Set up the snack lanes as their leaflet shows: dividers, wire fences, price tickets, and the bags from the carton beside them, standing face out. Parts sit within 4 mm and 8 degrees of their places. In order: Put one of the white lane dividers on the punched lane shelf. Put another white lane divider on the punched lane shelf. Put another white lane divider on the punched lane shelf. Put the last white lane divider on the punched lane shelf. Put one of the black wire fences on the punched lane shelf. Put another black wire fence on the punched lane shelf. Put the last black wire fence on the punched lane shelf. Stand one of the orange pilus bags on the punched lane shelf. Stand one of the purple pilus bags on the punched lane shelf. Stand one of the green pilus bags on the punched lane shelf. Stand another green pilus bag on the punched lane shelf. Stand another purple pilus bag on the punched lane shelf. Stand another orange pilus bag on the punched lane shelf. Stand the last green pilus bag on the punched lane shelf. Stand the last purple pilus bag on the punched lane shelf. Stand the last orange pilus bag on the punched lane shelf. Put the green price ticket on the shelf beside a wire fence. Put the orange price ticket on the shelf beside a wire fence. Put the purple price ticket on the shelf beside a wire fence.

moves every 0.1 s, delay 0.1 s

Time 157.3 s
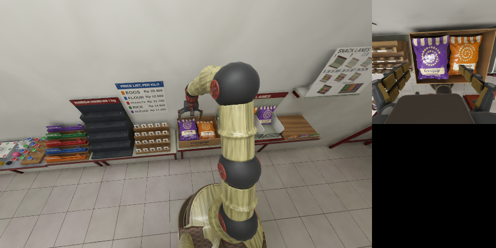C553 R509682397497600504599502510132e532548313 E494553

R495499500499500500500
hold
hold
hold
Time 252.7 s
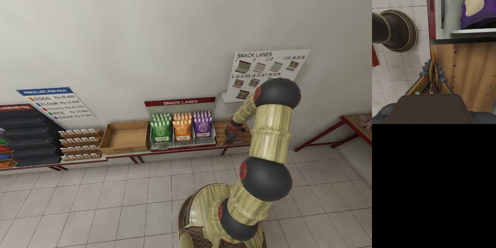C553 R582722371500600500490500599003e567562320 E494553

R498473497
R487470488
R474476478
R462484475
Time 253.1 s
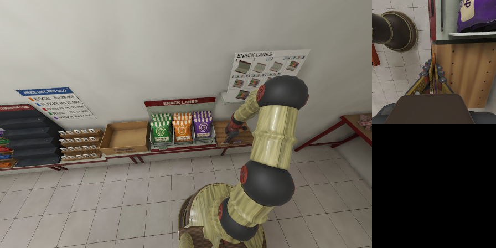C553 R579713369500600500490500599003e564556314 E494553

R454492478
R449497485
R447499491
R446500494
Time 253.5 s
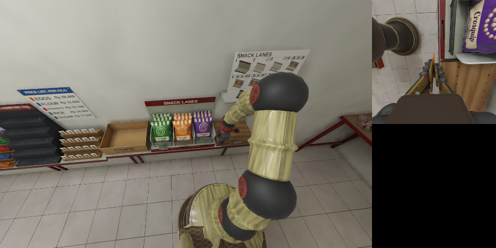C553 R561709361501600500490500599003e554550307 E494553

R445500494
R445500493
R446500493
R446500494
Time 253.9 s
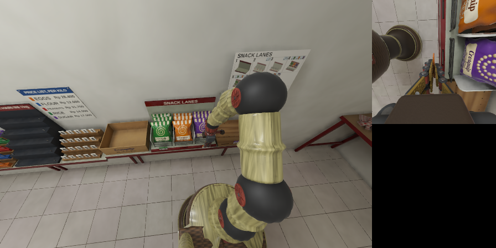C553 R538709358502600500490500599003e542549306 E494553

R446500495
R447500496
R450501498
R457505504
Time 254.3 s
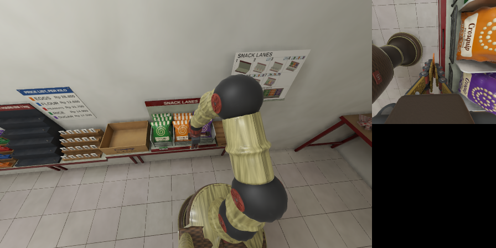C553 R515710356502600500490500599003e530550305 E494553

R466509510
R475510515500500502500
R482509515
R491505508
